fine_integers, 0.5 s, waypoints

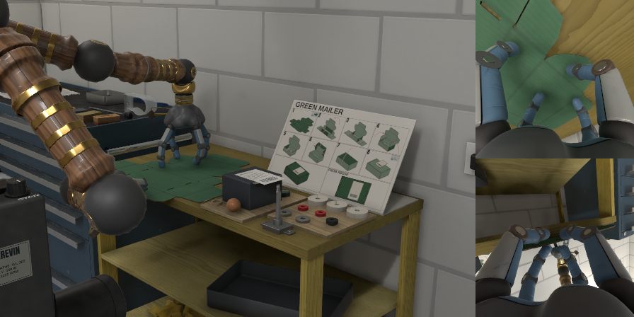R 531 8 1, 79 50 -35, -6 64 77, 35, tips 0 -27 179, 27 0 179, 0 27 179, -26 0 178. L 839 190 21, 1 0 -100, -9 100 0, 75, tips 0 45 179, 98 0 179, -1 -49 178, -75 0 179. Base. Camera -286 -1484 573, 60 75 -27, 78 -63 0
53101,813,113,4103,20325,9937,3504,0,-2739,17877,2732,3,17904,1,2725,17897,-2634,-19,17815,83891,18981,2052,-1461,31312,10,7467,0,4501,17853,9799,-3,17882,-136,-4927,17823,-7501,26,17880,0,0,0

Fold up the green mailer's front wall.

56182,2287,86,4029,20141,9973,3517,0,-2765,17915,2707,3,17931,0,2689,17930,-2795,17,17979,83808,18985,1182,-1468,31366,-8,7494,0,4407,17959,9756,-3,17891,402,-5071,18026,-7419,-42,17882,23,7,1
